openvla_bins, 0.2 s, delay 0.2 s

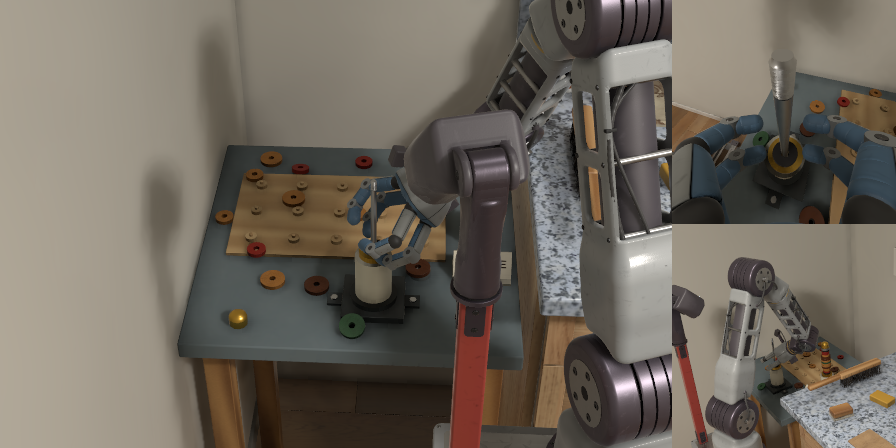R 36 25 1546, -76 61 24, -27 -62 74, 39, tips 19 -28 131, 18 27 130, -18 28 131, -18 -28 130. Camera 1118, -2 -77 -64

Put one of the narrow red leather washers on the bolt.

132 115 120 126 128 128 78 128 128 128 128 128 128 128 128 128 128 128 128
